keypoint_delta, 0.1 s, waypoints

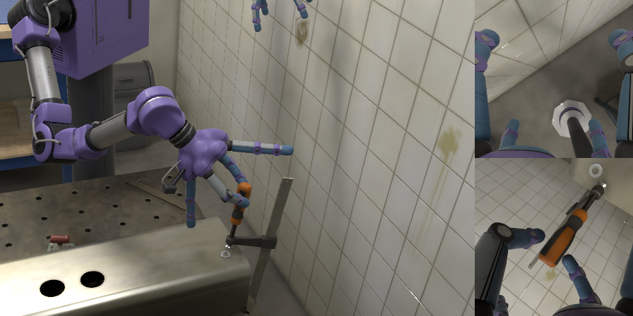R 93 840 1137, 73 67 -8, 4 7 100, 45, tips 0 -32 179, 145 0 158, 0 33 178, -146 0 158. L 222 724 1993, 43 90 -8, 49 -31 -81, 195, tips 0 110 179, 110 0 179, 0 -110 179, -110 0 179. Camera 1136, 5 55 83, 100 -10 0

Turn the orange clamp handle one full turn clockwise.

R504498462516507572466499574t500500499i500500500m500500500r500500501 L500500500500501501500500501
